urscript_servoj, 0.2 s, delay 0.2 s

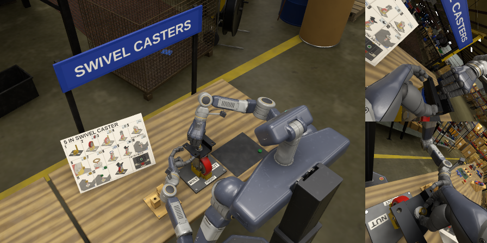R joints 17 82 -73 68 111 -89 -69, 473 9 205, 0 1 -100, -50 87 0, 9, tips 15 30 124, 16 64 125, 6 44 74, -10 40 66, -21 39 59. L joints 87 37 -98 104 112 -36 20, 470 89 205, 2 -100 0, -100 -2 10, 70, tips 15 -4 124, 24 -89 125, 7 -89 125, -10 -40 66, -21 -39 59. Torso joints 571. Base. Camera -310 731 1472, 55 -43 -72, -63 -78 -1
servoj([0.2949, 1.4354, -1.2794, 1.1800, 1.9385, -1.5499, -1.1974]) # right
rq_move(231) # right
set_thumb([0.015, 0.030, 0.124]) # right
set_index([0.016, 0.064, 0.125]) # right
set_middle([0.006, 0.044, 0.074]) # right
set_ring([-0.010, 0.040, 0.066]) # right
set_little([-0.021, 0.039, 0.059]) # right
servoj([1.5226, 0.6392, -1.7074, 1.8092, 1.9578, -0.6296, 0.3445]) # left
rq_move(70) # left
set_thumb([0.015, -0.004, 0.124]) # left
set_index([0.024, -0.089, 0.125]) # left
set_middle([0.007, -0.089, 0.125]) # left
set_ring([-0.010, -0.040, 0.066]) # left
set_little([-0.021, -0.039, 0.059]) # left
set_torso([0.571])
set_base([0.000, 0.000, 0.0000])

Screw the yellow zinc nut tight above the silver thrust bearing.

servoj([0.3301, 1.4257, -1.2804, 1.2367, 1.9126, -1.4944, -1.0987]) # right
rq_move(255) # right
set_thumb([0.016, 0.042, 0.121]) # right
set_index([0.017, 0.052, 0.123]) # right
set_middle([0.006, 0.044, 0.070]) # right
set_ring([-0.010, 0.040, 0.063]) # right
set_little([-0.020, 0.039, 0.056]) # right
servoj([1.5231, 0.6395, -1.7084, 1.8105, 1.9568, -0.6285, 0.3454]) # left
set_index([0.024, -0.089, 0.126]) # left
set_ring([-0.010, -0.041, 0.066]) # left
set_base([0.000, 0.000, 0.0001])
